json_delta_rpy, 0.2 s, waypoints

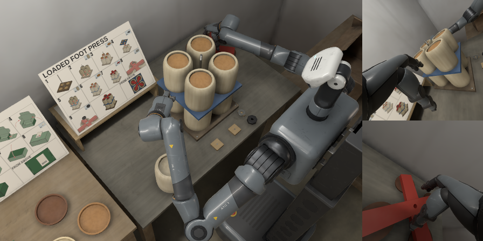R 743 -323 69, 1 -1 -100, 98 -20 2, 96, tips 17 -11 123, 28 99 126, 6 105 124, -13 40 66. L 466 259 317, 23 -27 -94, -50 79 -35, 96, tips 17 13 122, 29 -106 123, 6 -107 124, -13 -40 66. Base. Camera -72 740 1399, 37 -38 -84, -72 -70 0

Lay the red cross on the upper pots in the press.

{"right": {"position": {"x": -0.3, "y": 0.4, "z": -4.1}, "thumb": {"thumb_x": 0.0, "thumb_y": -0.2, "thumb_z": 0.5}, "index": {"index_x": 0.2, "index_y": 4.2, "index_z": -1.7}, "middle": {"middle_x": 0.0, "middle_y": 0.2, "middle_z": 0.0}, "ring": {"ring_x": -0.1, "ring_y": 0.0, "ring_z": -0.2}}, "left": {"position": {"x": 0.0, "y": -0.1, "z": 0.0}, "thumb": {"thumb_x": 0.1, "thumb_y": 0.0, "thumb_z": 0.0}, "index": {"index_x": 0.3, "index_y": 0.5, "index_z": -0.5}, "middle": {"middle_x": 0.0, "middle_y": -0.1, "middle_z": 0.0}, "ring": {"ring_x": -0.2, "ring_y": 0.0, "ring_z": 0.1}}}
